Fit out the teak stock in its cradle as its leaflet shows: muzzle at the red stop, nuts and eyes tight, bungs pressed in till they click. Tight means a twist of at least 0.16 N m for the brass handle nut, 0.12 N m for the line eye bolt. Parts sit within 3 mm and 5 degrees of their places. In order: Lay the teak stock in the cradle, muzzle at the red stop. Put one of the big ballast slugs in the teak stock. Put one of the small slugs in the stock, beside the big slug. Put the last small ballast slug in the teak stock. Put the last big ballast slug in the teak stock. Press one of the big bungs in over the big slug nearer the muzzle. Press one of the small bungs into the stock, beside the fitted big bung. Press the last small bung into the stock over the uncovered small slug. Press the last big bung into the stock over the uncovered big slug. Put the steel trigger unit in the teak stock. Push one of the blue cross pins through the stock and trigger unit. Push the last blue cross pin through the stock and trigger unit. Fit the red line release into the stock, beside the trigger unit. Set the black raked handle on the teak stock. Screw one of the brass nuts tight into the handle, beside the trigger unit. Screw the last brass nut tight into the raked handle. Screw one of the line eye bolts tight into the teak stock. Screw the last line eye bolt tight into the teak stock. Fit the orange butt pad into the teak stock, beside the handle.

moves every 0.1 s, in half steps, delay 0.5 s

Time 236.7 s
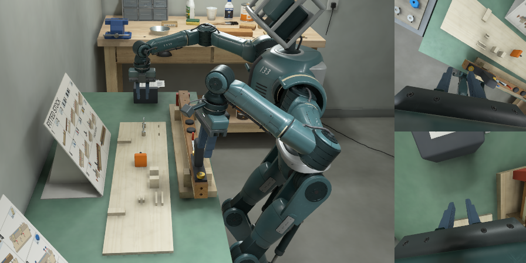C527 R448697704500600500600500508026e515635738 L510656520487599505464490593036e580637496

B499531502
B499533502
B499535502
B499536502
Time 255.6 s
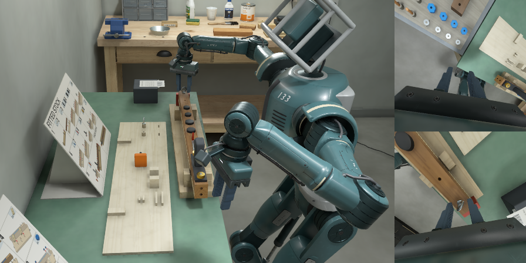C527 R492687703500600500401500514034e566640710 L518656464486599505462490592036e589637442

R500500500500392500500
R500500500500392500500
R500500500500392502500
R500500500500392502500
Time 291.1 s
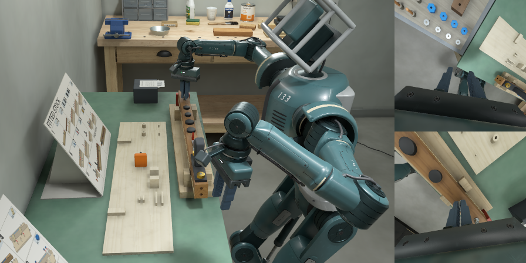C527 R494686686500600499415500553005e564642710 L518656464486599505462490592036e589637442

R502500502500492500529
R502500502500478500500
R500500500500444500500
R500500500500410500500
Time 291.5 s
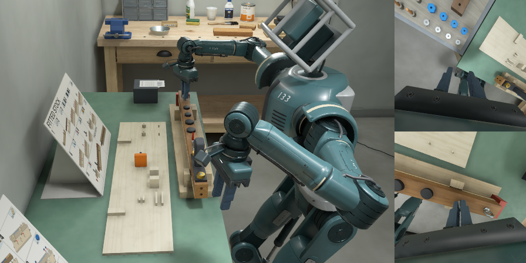C527 R494686686499600499441500581005e564641710 L518656464486599505462490592036e589637442

R500502500502394500500
R500500500502392500500
R500500500500392500500
R500500500500392500500
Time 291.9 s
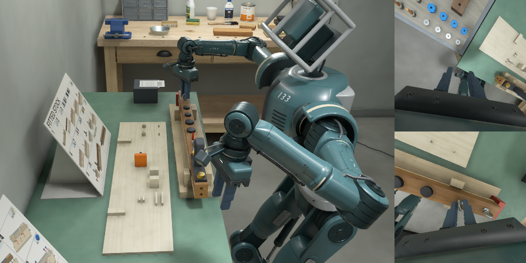C527 R494686686499600499435500576019e565641710 L518656464486599505462490592036e589637442

R500500500500392502500
R500500500500392502500
R500500500500394502500
R500500500500394500500
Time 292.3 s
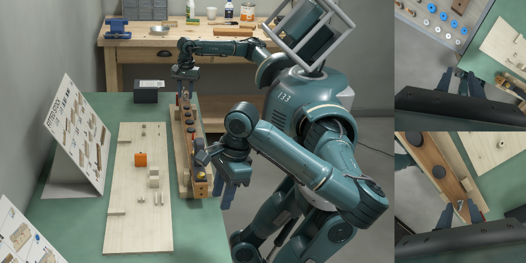C527 R494686686500600500400500502034e564642710 L518656464486599505462490592036e589637442

R500500500500392500500
R500500500500392502500
R500500500500392502500
R500500500502392502500
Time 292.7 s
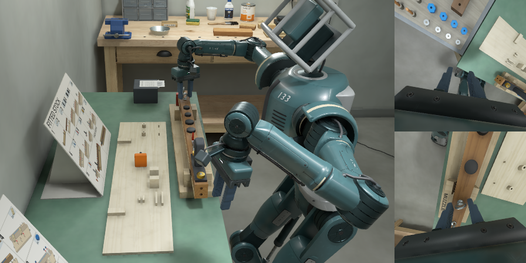C527 R494687686500600500430500429034e564641710 L518656464486599505462490592036e589637442

R500500500502392500500
R500500500500392500500
R500500500500392500500
R500500500500392500500
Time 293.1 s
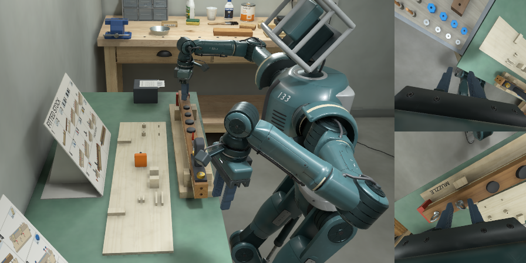C527 R494687686500600499504499400034e564641710 L518656464486599505462490592036e589637442

R500500500500392500500
R500500500500394502500
R500500500500394502500
R500500500500392500500
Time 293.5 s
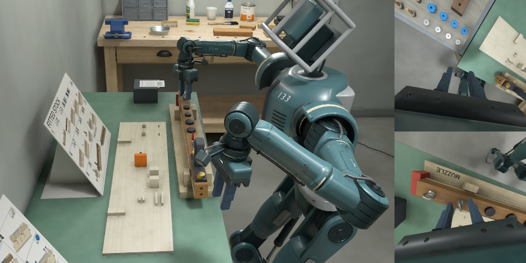C527 R494687686500600500576500435034e564642710 L518656464486599505462490592036e589637442

R500500500500392500500
R500500500500392500500
R500500500500392502500
R500500500500392502500
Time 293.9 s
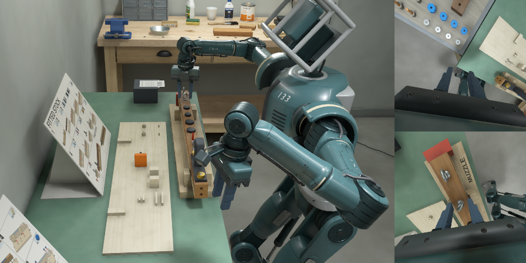C527 R494687686500600500599500510034e564641710 L518656464486599505462490592036e589637442

R500500500502392500500
R500500500502400500495
R500500500500442500500
R500500500500486500495
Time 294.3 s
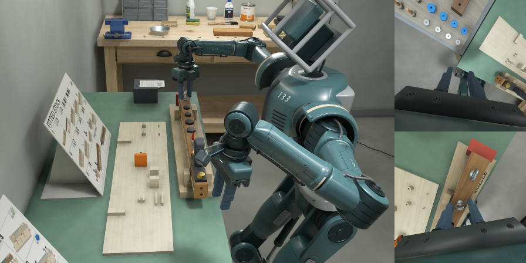C527 R494687686500600499560500580034e564641710 L518656464486599505462490592036e589637442

R500500500500506500500
R500500500500512500495
R500500500500520500500
R500500500500534500495
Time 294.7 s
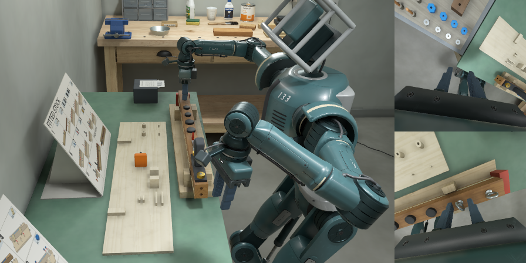C527 R494687686500600500490500599029e564642710 L518656464486599505462490592036e589637442

R500500500500562500500
R500500502500590500495
R500500502500602498500
R500500502498606498497
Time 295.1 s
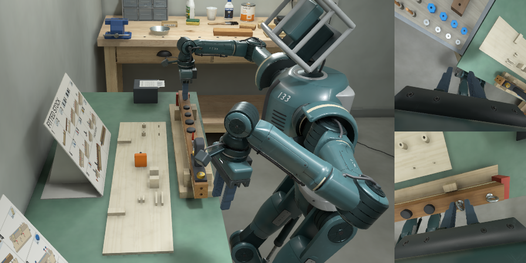C527 R494687686500600500492500600020e564642710 L518656464486599505462490592036e589637442

R500500502500606500500
R502500500500606500497
R502500500500606500500
R500500500500606500500
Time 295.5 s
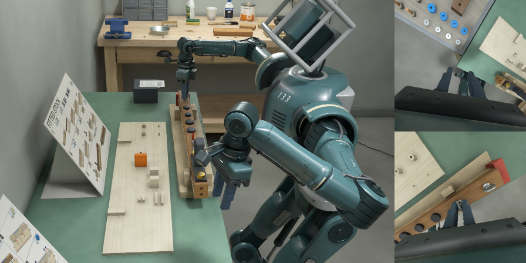C527 R494687686500600500546500589011e564642710 L518656464486599505462490592036e589637442

R500500500498606498500
R500500500498604498500
R500500500500604500504
R500500500500606500500
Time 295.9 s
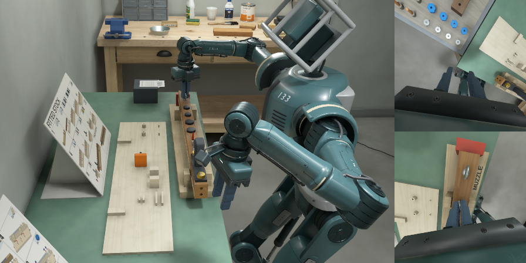C527 R494687686500600500596500529005e564642710 L518656464486599505462490592036e589637442

R500500500500606500500
R500500500500606500500
R498500500500606498500
R498500500500606498500
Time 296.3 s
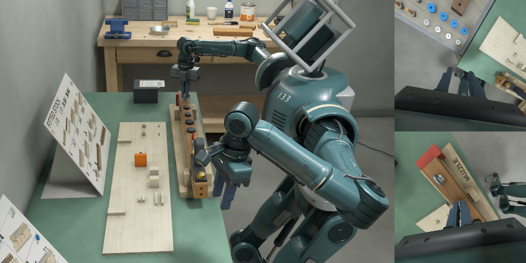C527 R494687686500600499588500452005e564642710 L518656464486599505462490592036e589637442

R498500502500606500500
R498500502500606500500
R498500502500606500500
R500500502500604500500
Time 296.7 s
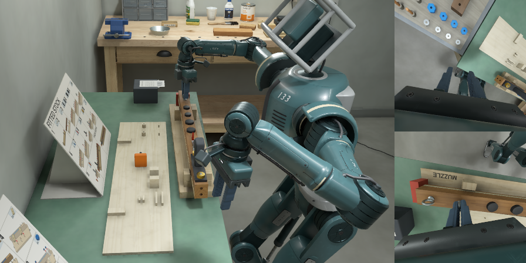C527 R494687686500600500536500407005e565641710 L518656464486599505462490592036e589637442

R500500502500604500500
R500500502498606498500
R500500504498606498500
R500500504500606498500
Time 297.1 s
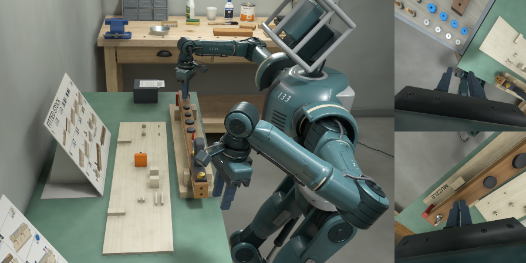C527 R494687686500600500449500414005e564642710 L518656464486599505462490592036e589637442

R500500504500606498500
R500500504500606500500
R502500504500606500500
R502500504500598498500
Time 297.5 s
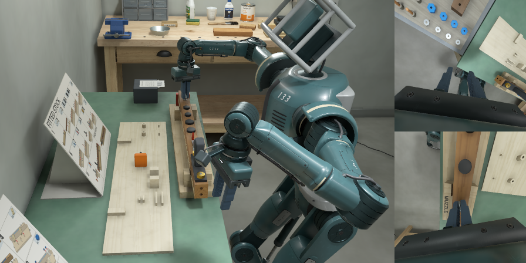C527 R494687685500600499403500476005e564642710 L518656464486599505462490592036e589637442

R502500502500562498500
hold
hold
hold
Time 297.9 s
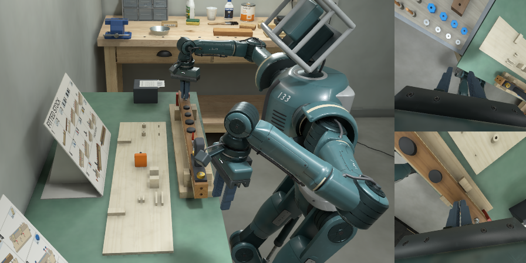C527 R494687686499600499415500553005e564641710 L518656464486599505462490592036e589637442

R502500502500492500529
R502500502500478500500
R500500502500444500500
R500500500502410500500
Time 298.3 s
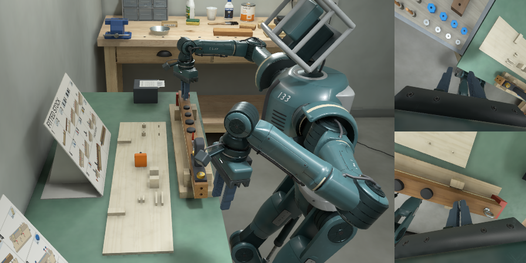C527 R494687686500600499441500581005e564642710 L518656464486599505462490592036e589637442

R500500500502394500500
R500500500500392500500
R500502500500392500500
R500502500500392502500
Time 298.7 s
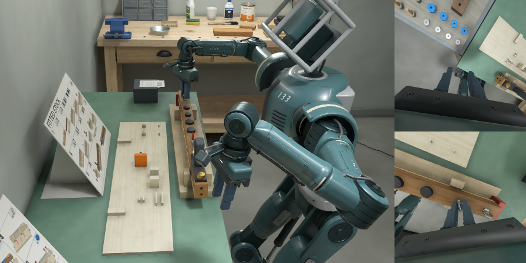C527 R494687686500600499435500576016e565641710 L518656464486599505462490592036e589637442

R500500500500392502500
R500498500500394500500
R500500500500394500500
R500500500500392502500
